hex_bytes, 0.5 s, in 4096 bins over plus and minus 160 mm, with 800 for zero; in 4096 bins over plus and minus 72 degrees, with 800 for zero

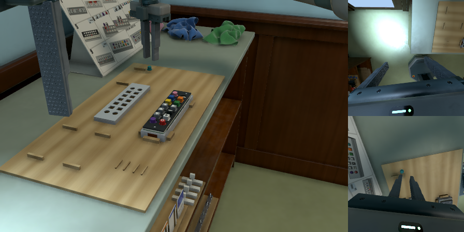R -70 391 1074, 0 100 -1, 77 -1 -63, 27. L -134 176 260, 0 100 0, 19 0 98, 128. Base. Camera 459, 1 50 87, 100 -1 0

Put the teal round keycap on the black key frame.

8487938287F9801815CA6800800800800800800000800800800
